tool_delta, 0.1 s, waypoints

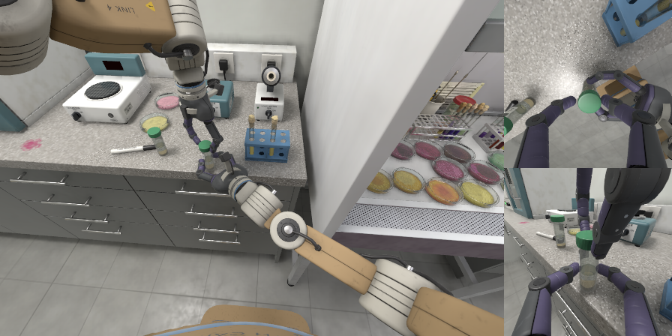R -122 441 408, -61 21 77, 78 0 62, 23, tips 0 -19 146, 0 20 146. L -125 388 415, 0 100 0, 81 0 -58, 38, tips 0 28 145, 0 -26 146. Camera 481, 0 76 65, 100 0 0

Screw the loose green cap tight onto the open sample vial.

R500500499501500500486t500512496i500486495 L500500499500500493501t500500500i500499500
